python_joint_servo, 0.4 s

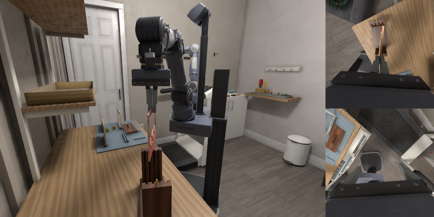R joints -1 5 15 93 -21 87 18, 388 -218 396, 0 0 -100, 0 -100 0, 110. L joints 80 13 -19 62 7 86 10, 32 695 352, 0 0 -100, 95 31 0, 3. Torso joints 585. Base. Camera -165 1108 471, 35 -90 -25, -93 -36 0
right.servo_j([-0.021, 0.092, 0.261, 1.630, -0.358, 1.527, 0.318])
right.gripper.move(0.110)
left.servo_j([1.404, 0.230, -0.336, 1.083, 0.130, 1.496, 0.177])
left.gripper.move(0.003)
torso.move(0.585)
base.move(0.000, 0.000, 0.000)

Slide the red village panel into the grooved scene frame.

left.servo_j([1.438, 0.310, -0.374, 1.071, 0.186, 1.432, 0.307])
left.gripper.move(0.000)
